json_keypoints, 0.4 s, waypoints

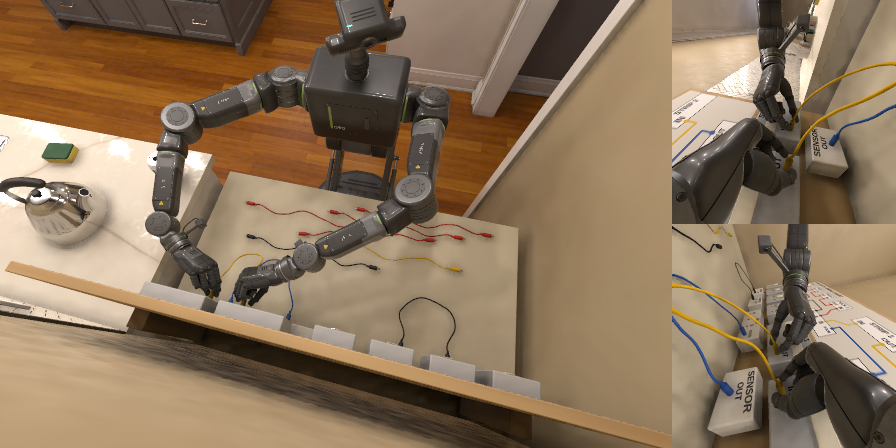R 684 -267 139, 71 30 -64, 0 90 43, 9, tips 15 30 125, 15 64 126, 6 45 72, -10 40 66, -21 39 59. L 682 -167 140, 70 -30 -64, 1 91 -42, 9, tips 15 -29 125, 15 -64 125, 6 -43 73, -9 -40 64, -21 -40 58. Base. Camera 783 148 1013, -39 -13 -91, -24 97 -4
{"right": {"points": [599.0, -302.8, 215.9, 683.7, -280.2, 132.8, 683.9, -253.8, 145.2], "thumb": [15.1, 30.0, 124.8], "index": [15.4, 63.9, 125.5], "middle": [6.3, 44.6, 72.4], "ring": [-9.7, 40.3, 65.6], "little": [-21.5, 39.0, 58.8]}, "left": {"points": [597.9, -131.0, 217.2, 682.5, -154.2, 134.1, 682.3, -180.5, 146.3], "thumb": [15.3, -29.4, 124.7], "index": [15.2, -63.6, 125.0], "middle": [6.5, -43.4, 72.8], "ring": [-9.5, -39.6, 63.6], "little": [-21.5, -39.8, 58.1]}, "base": [0.0, 0.0, 0.000]}

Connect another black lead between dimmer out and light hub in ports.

{"right": {"points": [591.9, -303.1, 221.6, 677.1, -279.2, 139.4, 678.5, -254.3, 152.9], "thumb": [15.3, 29.6, 124.3], "index": [15.9, 64.2, 125.5], "middle": [6.3, 43.4, 74.4], "little": [-21.5, 39.0, 59.8]}, "left": {"points": [591.1, -131.1, 223.9, 676.1, -153.4, 141.0, 676.9, -179.2, 153.6], "thumb": [15.2, -29.5, 124.7], "index": [14.9, -63.3, 124.9], "middle": [6.1, -43.0, 73.1], "ring": [-9.5, -39.6, 65.6], "little": [-21.1, -39.5, 59.0]}}
